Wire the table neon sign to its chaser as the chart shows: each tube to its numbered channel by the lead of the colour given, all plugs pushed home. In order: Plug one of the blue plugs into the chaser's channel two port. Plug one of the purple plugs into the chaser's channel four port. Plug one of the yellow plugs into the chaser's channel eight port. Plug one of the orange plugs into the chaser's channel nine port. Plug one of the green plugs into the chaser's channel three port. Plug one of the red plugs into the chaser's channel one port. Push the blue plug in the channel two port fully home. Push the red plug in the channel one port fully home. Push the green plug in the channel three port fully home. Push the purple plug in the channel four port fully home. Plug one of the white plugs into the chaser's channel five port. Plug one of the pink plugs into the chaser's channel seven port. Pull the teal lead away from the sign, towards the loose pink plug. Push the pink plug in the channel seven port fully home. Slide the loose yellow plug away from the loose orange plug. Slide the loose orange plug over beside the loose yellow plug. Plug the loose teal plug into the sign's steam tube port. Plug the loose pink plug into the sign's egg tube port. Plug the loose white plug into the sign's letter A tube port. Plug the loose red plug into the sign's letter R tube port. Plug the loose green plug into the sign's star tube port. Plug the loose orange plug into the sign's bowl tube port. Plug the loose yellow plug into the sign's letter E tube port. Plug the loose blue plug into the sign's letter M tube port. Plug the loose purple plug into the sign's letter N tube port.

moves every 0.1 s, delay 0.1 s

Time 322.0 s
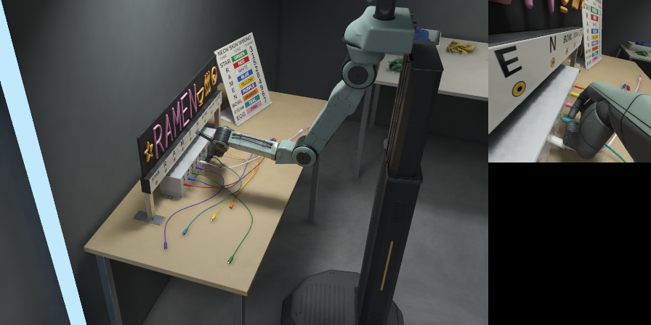C536 R463852741458590509532506594000t520546628i524570631m508554576r487551568e562799679

hold
hold
hold
R497501499
R495501500
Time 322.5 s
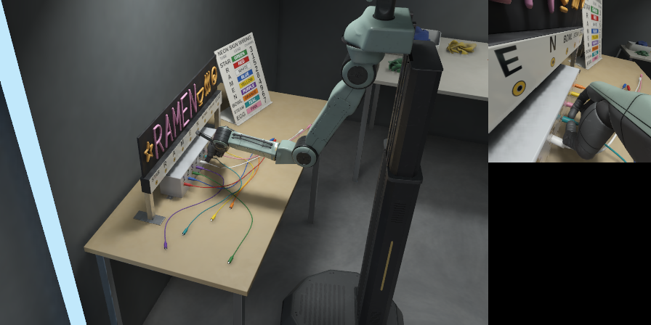C536 R463852741458590508532506595000t520546628i524570631m508554576r487551568e562800679

R494501500
R492501501
R491501501
R491501501
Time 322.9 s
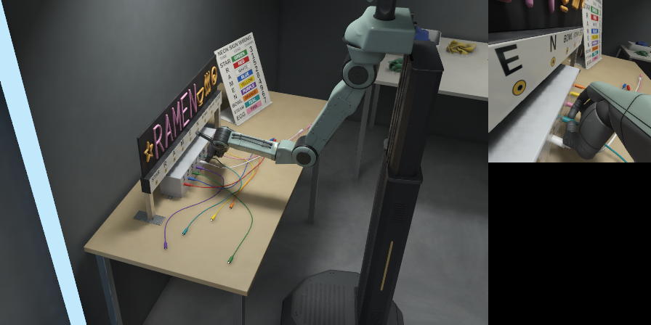C536 R462853741458590509532506594000t520546628i524570631m508554576r487551568e562799679

R491501501
hold
R491501501
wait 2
R490501501
hold
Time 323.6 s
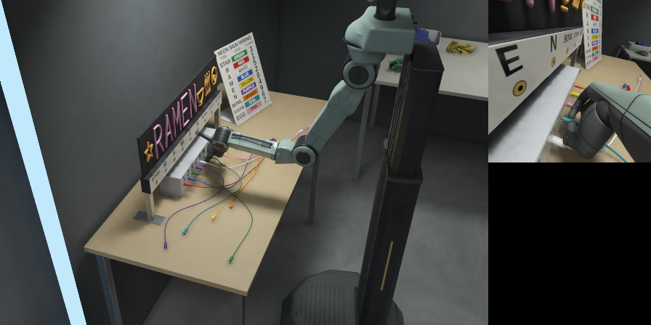C536 R462852741458590509532506594000t520546628i524570631m508554576r487551568e561799679

R491501501
R491501500
hold
hold
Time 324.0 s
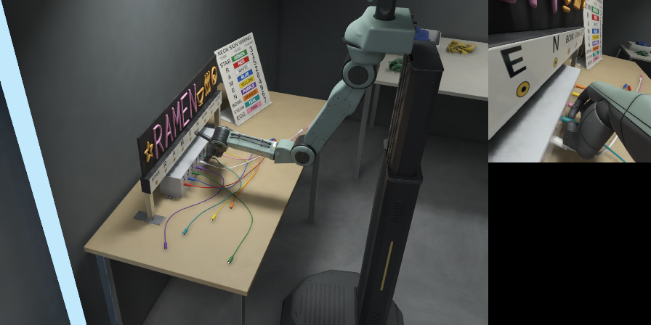C536 R461852741458590509532506594000t520546628i524570631m508554576r487551568e560799679

hold
hold
Rt502509495i502490494
R493501501t500499500i500499500
R495500501i500501500
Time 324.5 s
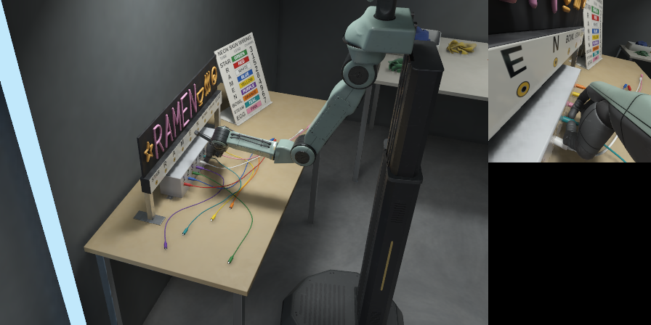C536 R461852741458590509532506594000t519546628i524570631m508554576r487551568e560799679

R498501500
R502501499t500499500i500501500
R504501499t500498500i500502500
R504499500
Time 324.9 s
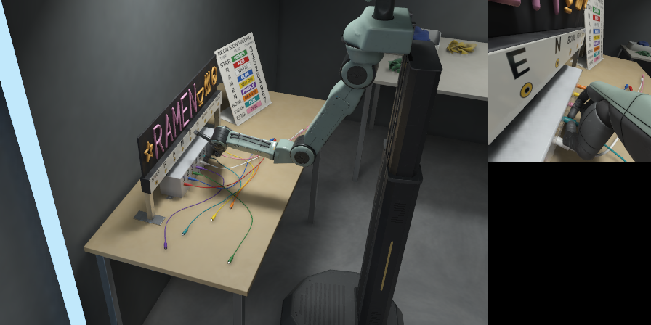C536 R461852741457590508532506595000t520545628i524571632m508554576r487551568e561799679

R502497500t500498500
R501493500t500499500
R501489500t501499500m500499503r500499502
R502486499t502499501i500499500m500499507r500498506
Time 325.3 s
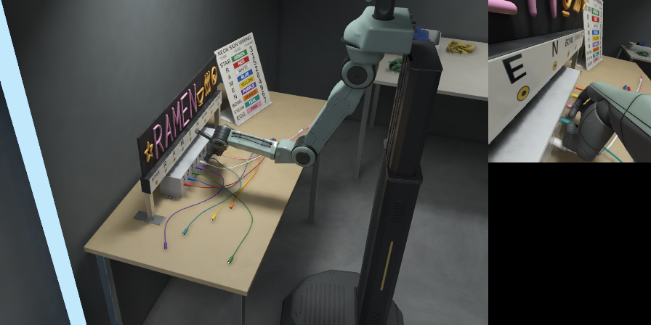C536 R462850741458590508532506595001t520543628i524573631m508554576r487551568e562799679

R503485499m500498509r500499506
R504489498i500499499m500499508r500499507
R503493499t501500500i500499499m500500506r500499506
R501496500m500500503
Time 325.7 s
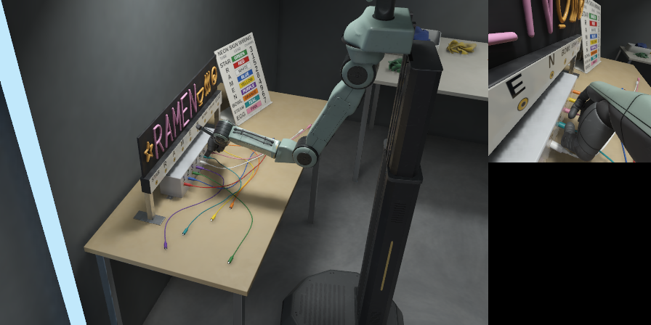C536 R463845741457590508532506595000t521542629i524572631m508552586r487549576e563800679

R500499500m499501502
Rr500500501
Rm500501501
Rm500500501
R502500503
R505502508501501500500
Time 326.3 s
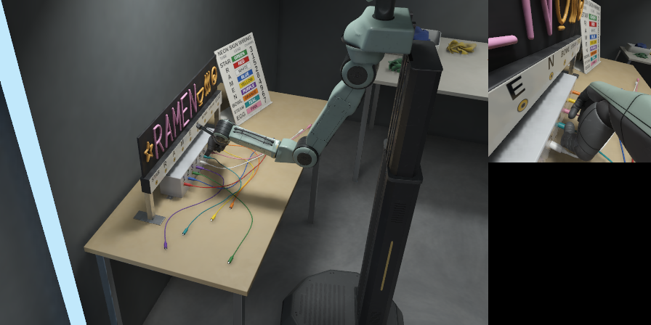C536 R463844741458590508532506595001t522542629i524571631m508552589r487549579e563800679

R508503513502503501500
R511505517502504501500
R511507518502503500500
R508509515502503500500
